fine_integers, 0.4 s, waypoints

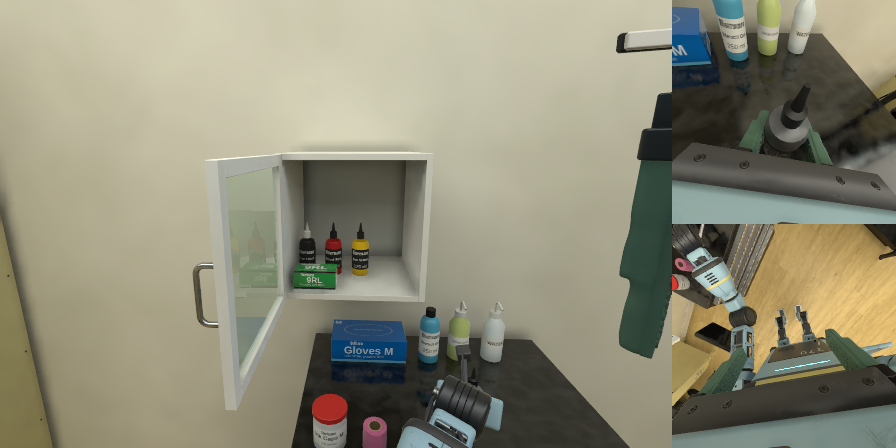R 299 19 525, 0 0 -100, 0 -100 0, 110. L 731 328 80, 78 27 -57, 31 -95 -2, 43. Camera 127 70 591, 65 73 -22, 75 -66 0
29915,1882,52495,-31403,20,-5,11000,73147,32822,8014,-26161,-4078,-13652,4305

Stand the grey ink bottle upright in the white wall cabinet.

29878,1855,52488,-31401,18,-8,11000,69349,35132,18804,-25277,-5818,-13236,3846
